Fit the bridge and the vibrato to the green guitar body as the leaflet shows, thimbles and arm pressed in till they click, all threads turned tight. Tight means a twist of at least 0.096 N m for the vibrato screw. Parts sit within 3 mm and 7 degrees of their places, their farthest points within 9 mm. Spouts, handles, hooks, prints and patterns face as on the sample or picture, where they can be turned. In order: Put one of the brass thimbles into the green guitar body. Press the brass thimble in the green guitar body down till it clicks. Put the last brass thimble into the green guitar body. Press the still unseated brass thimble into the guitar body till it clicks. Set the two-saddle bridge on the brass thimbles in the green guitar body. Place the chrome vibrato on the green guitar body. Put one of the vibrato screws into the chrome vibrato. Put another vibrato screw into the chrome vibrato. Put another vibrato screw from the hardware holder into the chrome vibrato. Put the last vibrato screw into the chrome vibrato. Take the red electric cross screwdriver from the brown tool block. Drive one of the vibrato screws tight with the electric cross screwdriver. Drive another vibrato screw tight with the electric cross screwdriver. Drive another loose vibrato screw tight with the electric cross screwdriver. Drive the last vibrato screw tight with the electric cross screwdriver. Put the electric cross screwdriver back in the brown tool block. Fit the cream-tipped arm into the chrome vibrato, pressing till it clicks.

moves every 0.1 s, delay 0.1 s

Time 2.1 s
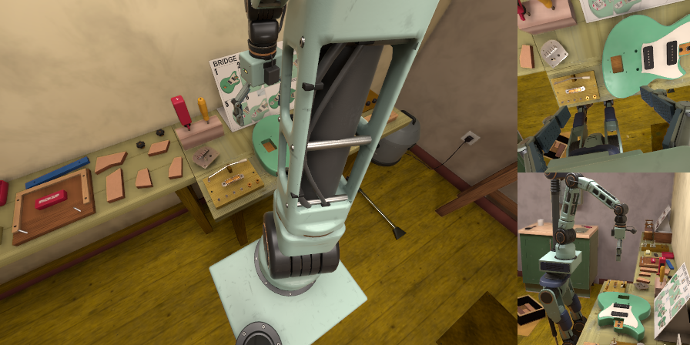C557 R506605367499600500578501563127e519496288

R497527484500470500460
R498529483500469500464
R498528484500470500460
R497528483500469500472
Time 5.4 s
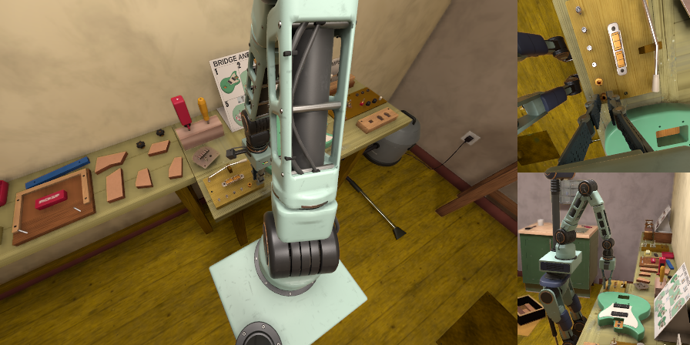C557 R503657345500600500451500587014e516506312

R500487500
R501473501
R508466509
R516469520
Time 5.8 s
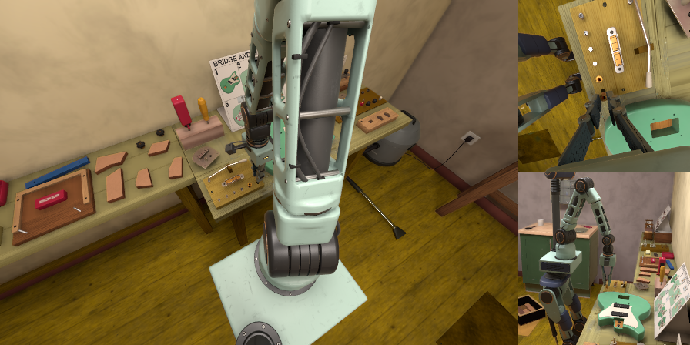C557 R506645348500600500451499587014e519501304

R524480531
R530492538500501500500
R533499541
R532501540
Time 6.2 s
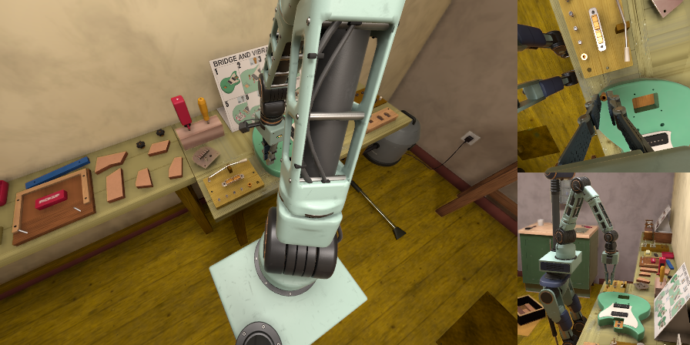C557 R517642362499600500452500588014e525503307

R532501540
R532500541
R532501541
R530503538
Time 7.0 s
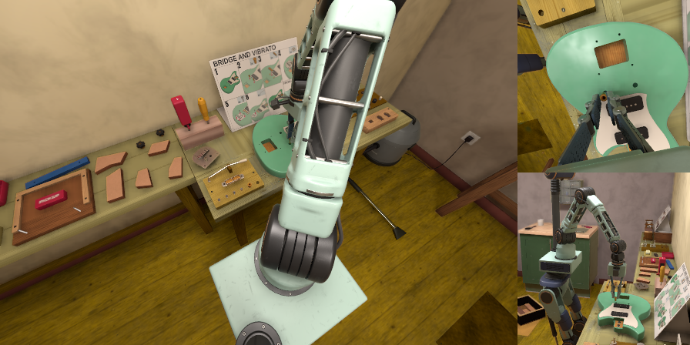C557 R537647388499600500452500588014e535515325

R500501500
hold
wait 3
R499501500
R498502501
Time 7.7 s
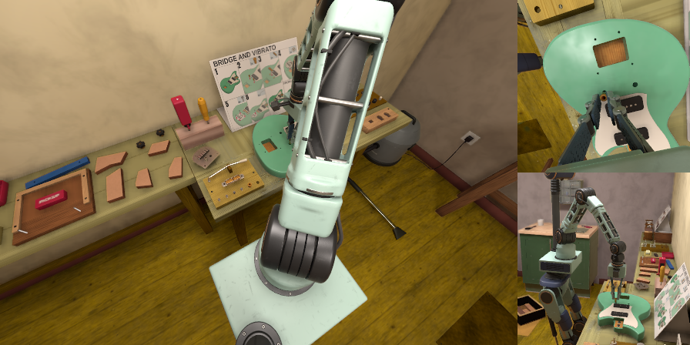C557 R537648389499600501452499588014e535516325

R498504501
R499505501
R500506500
R500506500
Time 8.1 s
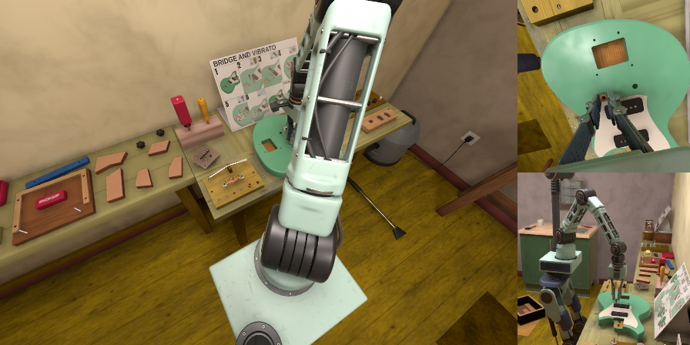C557 R537649389499600501452499588014e535517327

R500506500
R500505500
R500505500
R500506500
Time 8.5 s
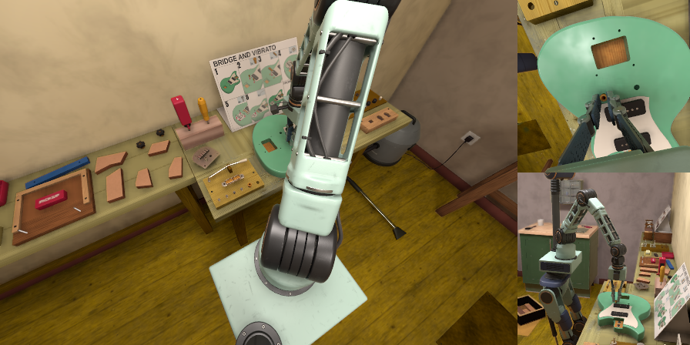C557 R537652389499600501452499588014e535518328

R500506500
R500504500
R500500500
hold
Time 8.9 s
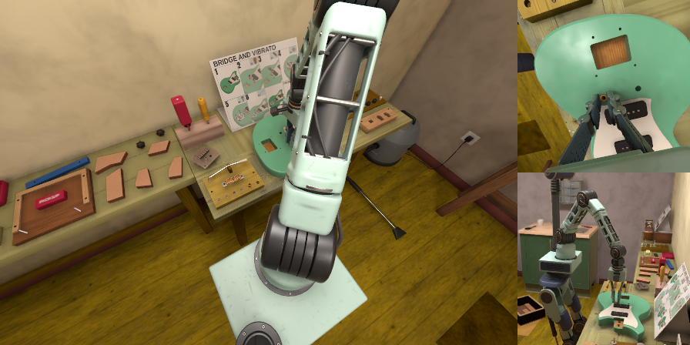C557 R537653389499600501452499588014e536518329

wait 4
R500500500500500500510
R500500500500500500505
hold
hold
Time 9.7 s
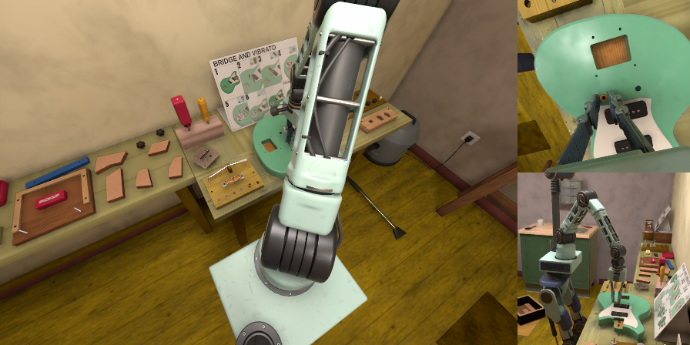C557 R537653389499600501452499588020e536518329

hold
R500499500
R500496500
R500495500
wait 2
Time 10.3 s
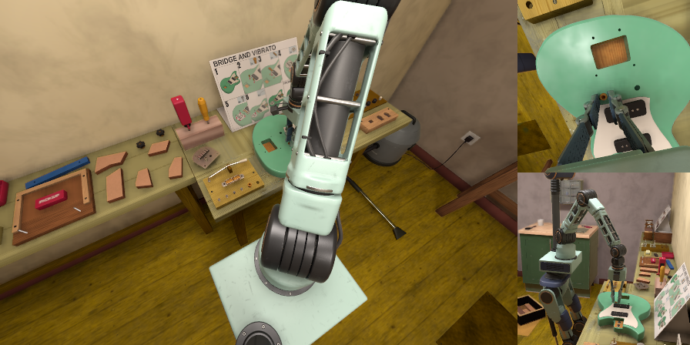C557 R537652389499600501452499588020e536518328

R500500500500500500487
hold
hold
hold
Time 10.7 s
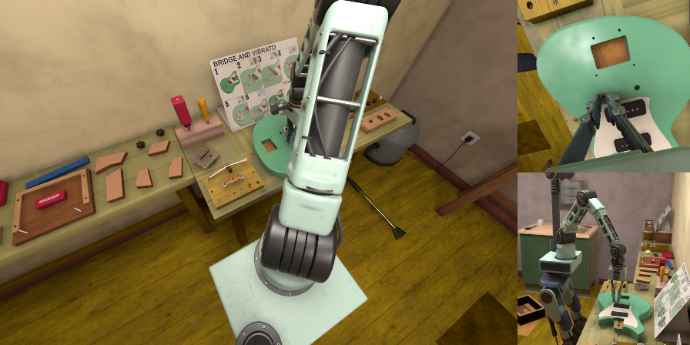C557 R537652389499600501452499588004e536518328

R500501500
R500503500
R500505500
R500506500
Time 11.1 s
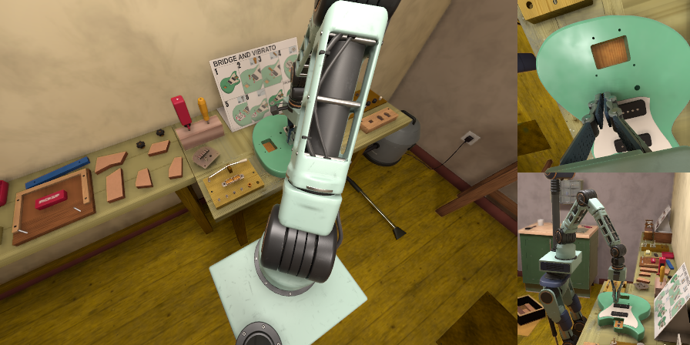C557 R537653389499600501452499588004e536518329

R500506500500500500497
R500508500
R500510500
R500501500
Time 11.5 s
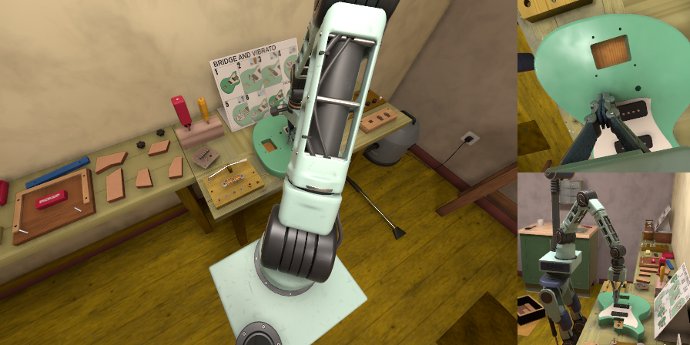C557 R537653390499600501452499588000e536519330

hold
hold
R500501500
hold
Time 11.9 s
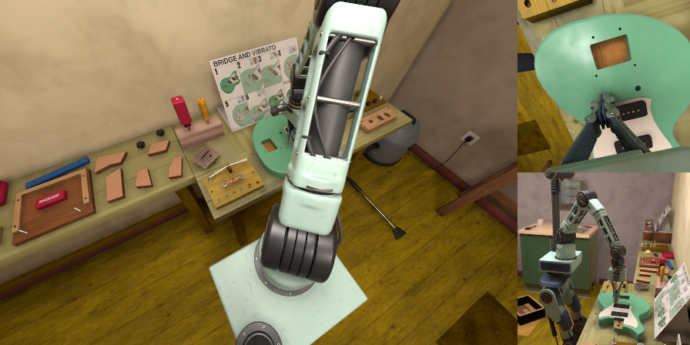C557 R537653389499600501452499588000e536518329

hold
R500505500
R500508499
R500512499
R500516499
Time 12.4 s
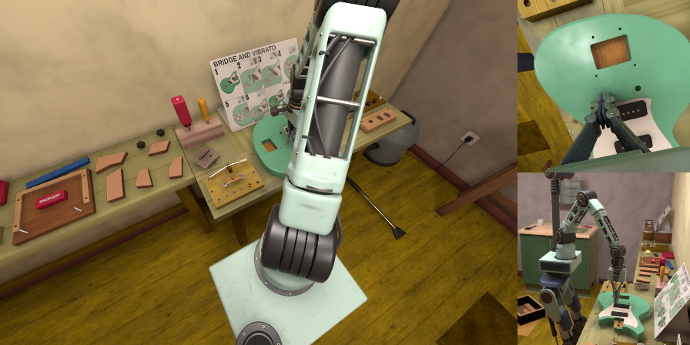C557 R537653390499600501452499588000e536519330

R500519499
R500522500
R500522500
hold
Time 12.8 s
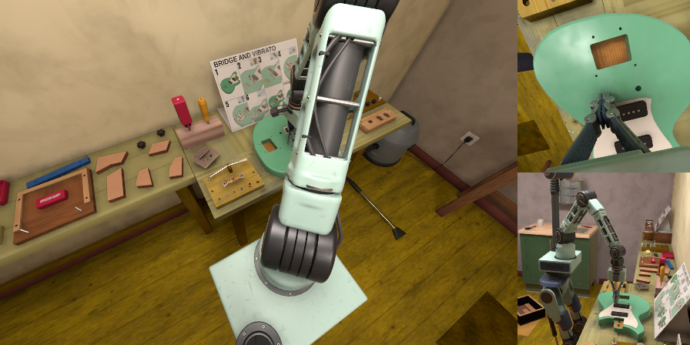C556 R537654390499600502452498588000e536519331

hold
R500509500
R499497498499500500503
R492483490
R483472480500500500512
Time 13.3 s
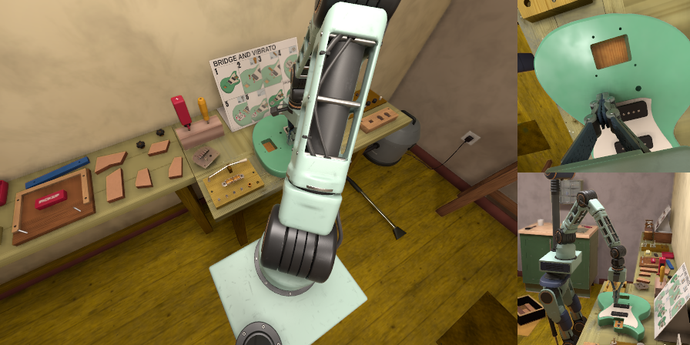C557 R536651387499600500452499588008e535516326

R475479471
R469493466500500500504
R467501463
R468501463499500500505
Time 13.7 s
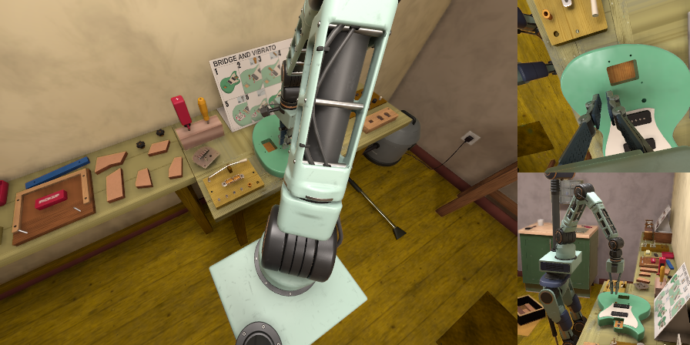C557 R523646373500600501452499588016e528508316

R468501463
R467502463500500501504
R467502463
R468502463499500500503
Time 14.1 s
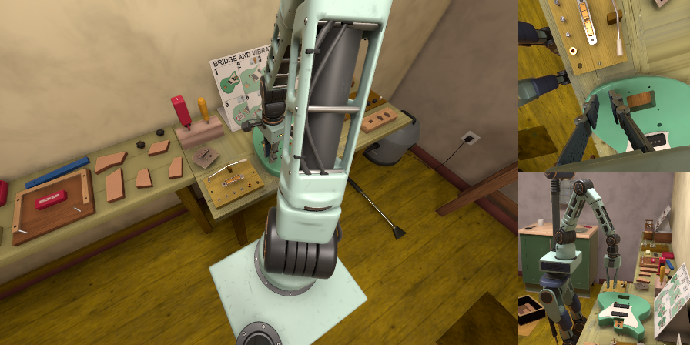C557 R511646359499600501452499588026e522503308

R468503464
R469505465
R479512475
R488518486
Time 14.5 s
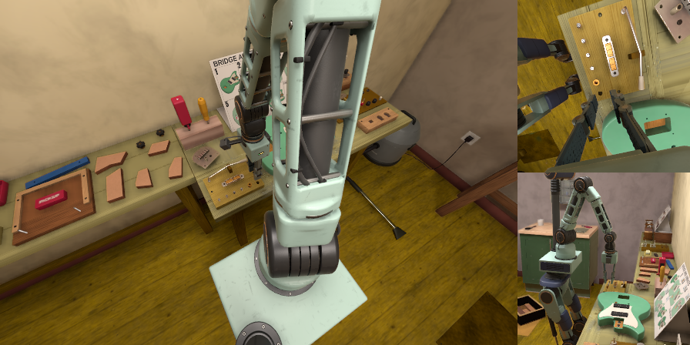C557 R498648343500600501452499588029e515501304

R495515495
R499508499
R500502500500500501500
hold
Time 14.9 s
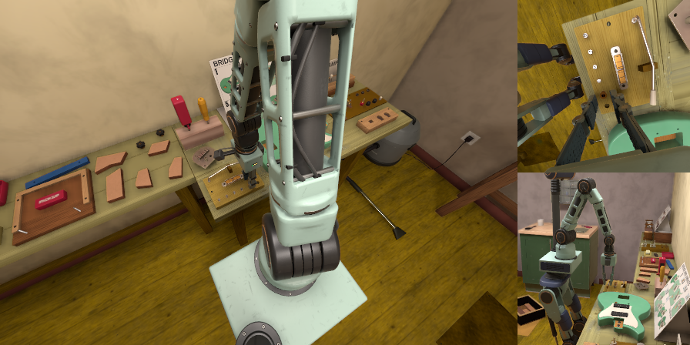C557 R496653341500600500452500588029e514503308

hold
R501507500500500500495
R501512499
R501510499
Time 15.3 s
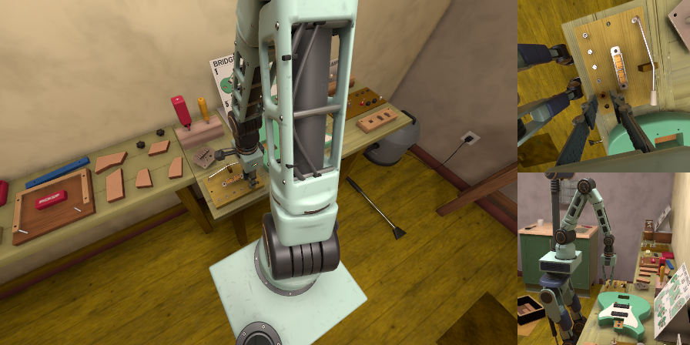C557 R496655341499600500452500588025e513505310

R500504500
hold
hold
R500500500500500500476
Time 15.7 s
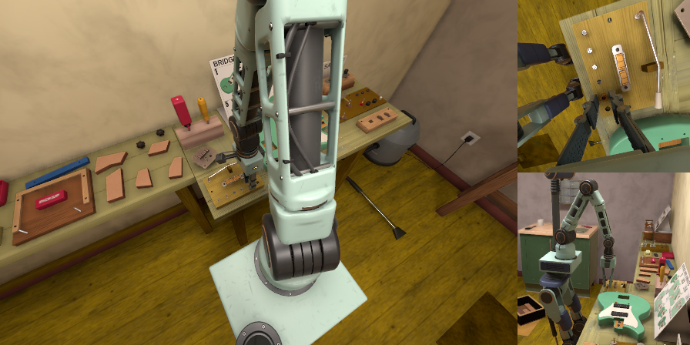C557 R496657341499600500452500588024e513505311

hold
hold
hold
hold
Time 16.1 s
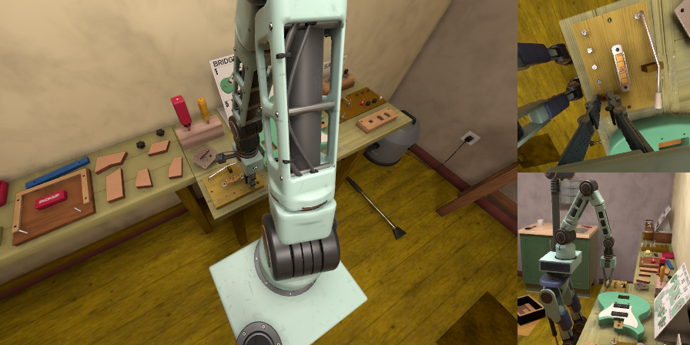C557 R496657341499600500452500588015e513505311

hold
hold
hold
R500486500
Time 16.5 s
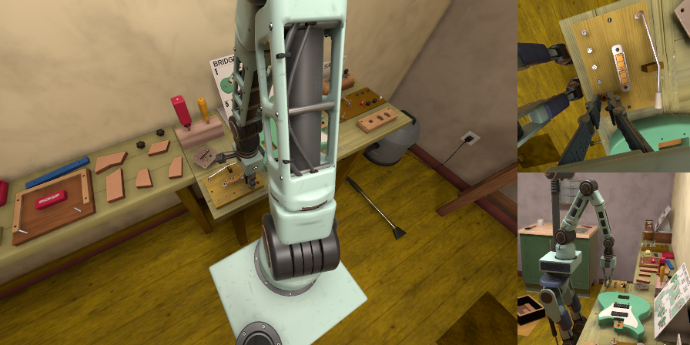C557 R496657341499600500452500588014e513505311

R501471502
R508465513
R514470527
R519482539
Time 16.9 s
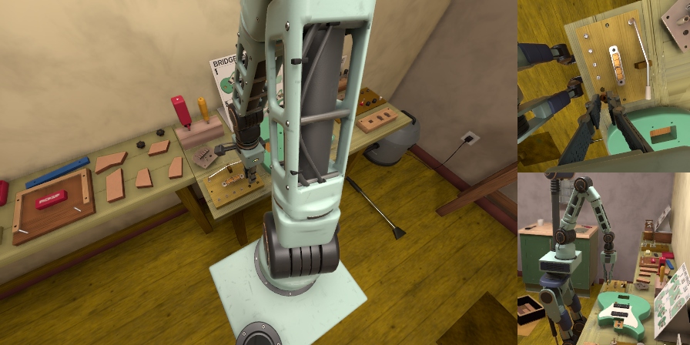C557 R498645345499600501452499588014e518500301

R523493547
R525500549
R526501549
R525500548
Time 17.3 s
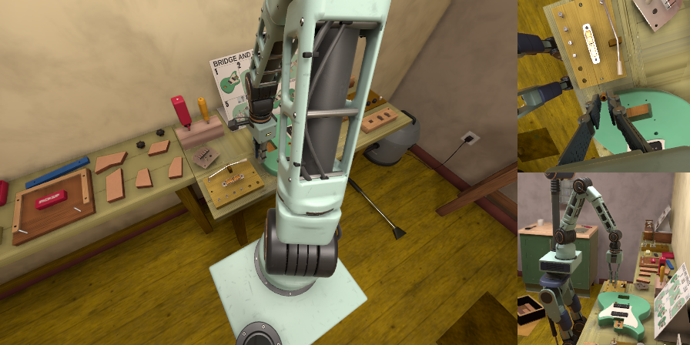C557 R508642365499600499452500588014e523505311

R524500548e507515526
R524501548
R524501548
R525501548
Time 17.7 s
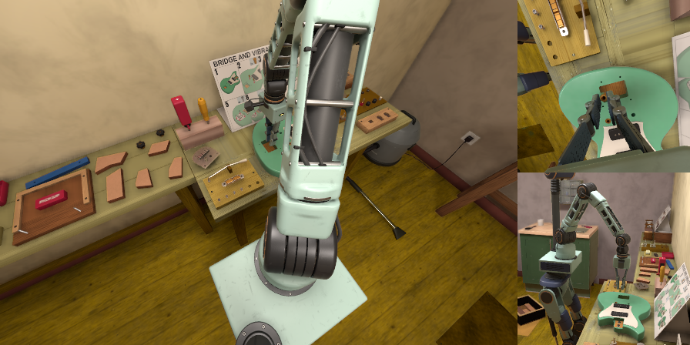C557 R519642386499600499452500588014e528513324

R523502546
R518509536
R511516523502499499500
R505513510
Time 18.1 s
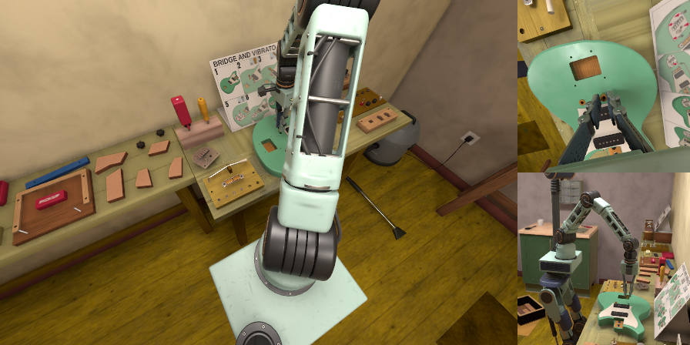C557 R527645403499600499452500588014e531523334

R501506502501500500500
hold
hold
hold
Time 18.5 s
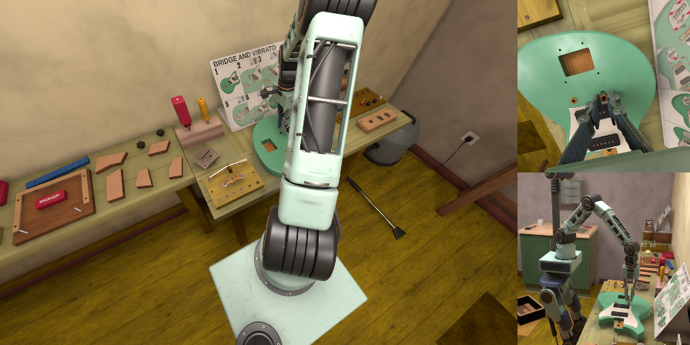C557 R528648405499600501451499587014e532524335

hold
R499501499
R499503499
R499504499
R500505500
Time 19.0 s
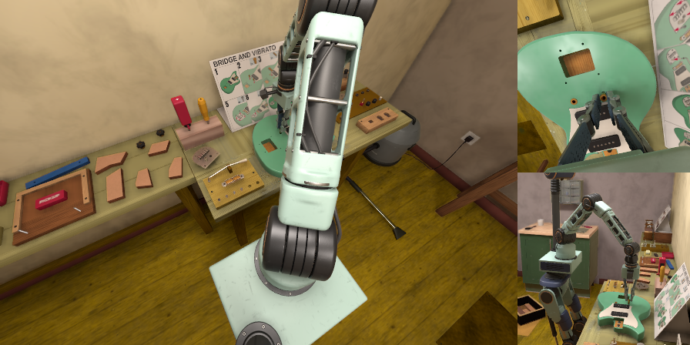C557 R528648405499600501451499587014e532524335

R500506500
R500506500
R500506500
R500506500
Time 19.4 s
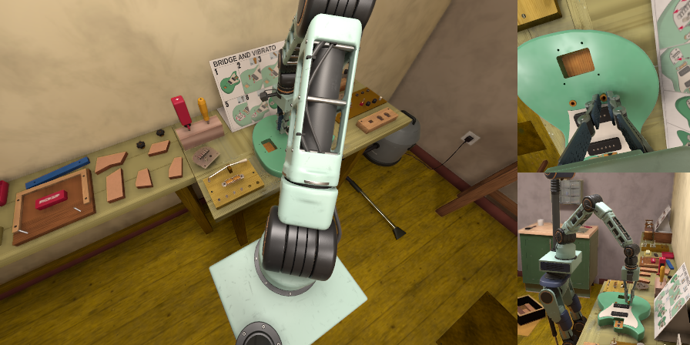C557 R528651405499600501451499587014e532525336

R500506500
R500505500
R499505500
R499505500
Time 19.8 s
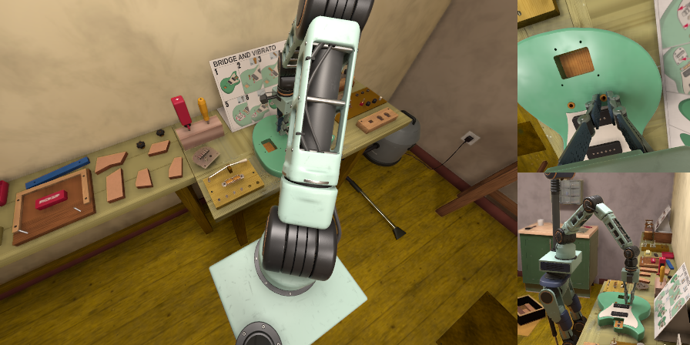C557 R528653405499600501452499587014e532526337

hold
R500500500
hold
hold
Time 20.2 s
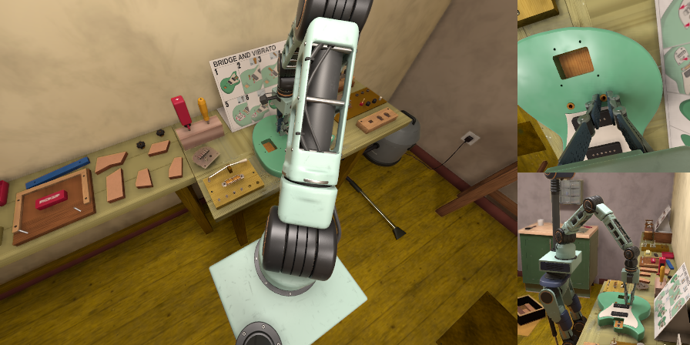C557 R528654405499600501452499587014e532526337

hold
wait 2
R500500500500500500510
R500500500500500500505
hold
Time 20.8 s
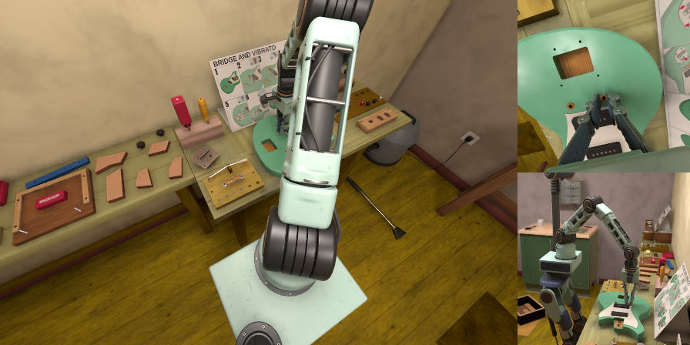C557 R528653405499600501452499587020e532526337

hold
R500499499
R500497499
R500495500
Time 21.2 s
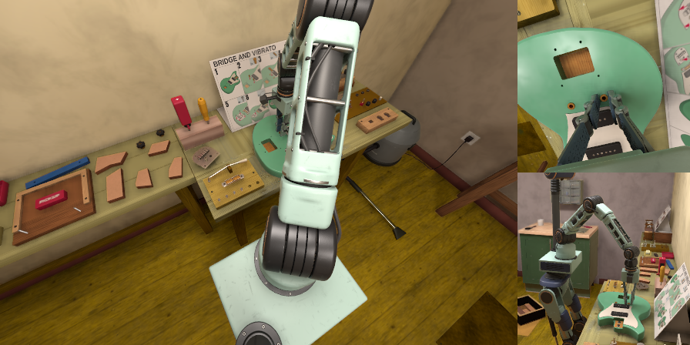C557 R528653404499600501452499587020e532526337

hold
hold
R500500501500500500487
hold
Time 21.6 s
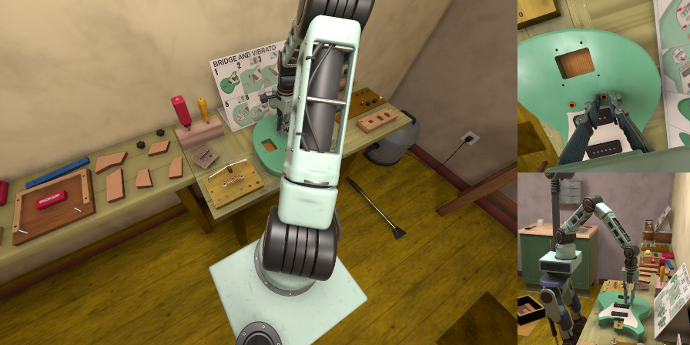C557 R528652405499600501452499587020e532525336

R500500500
hold
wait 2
R500501500
R500503500
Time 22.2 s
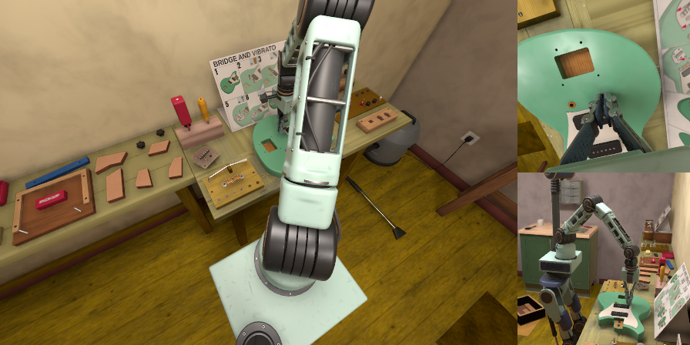C557 R528652405499600501452499587004e532526336

R500505500
R500505500
R500506500
R500508500
